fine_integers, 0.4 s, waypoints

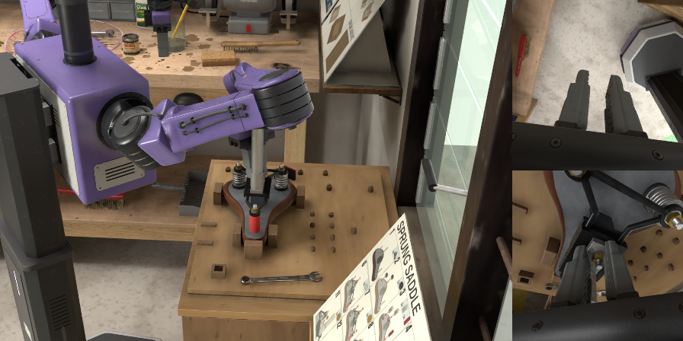R 363 -198 937, 1 -24 -97, 100 0 1, 19. L 412 348 1036, 0 0 -100, -42 -91 0, 21. Base. Camera -404 -1330 1793, 47 70 -53, 83 -56 1
36307,-19795,93740,20854,20900,-2491,1894,41193,34763,103605,30641,-6796,-50,2108,0,0,0

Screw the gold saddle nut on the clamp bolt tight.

35959,-19837,93785,16322,24286,-1960,0,41239,34814,103704,30642,-6796,-45,2108,1,1,5
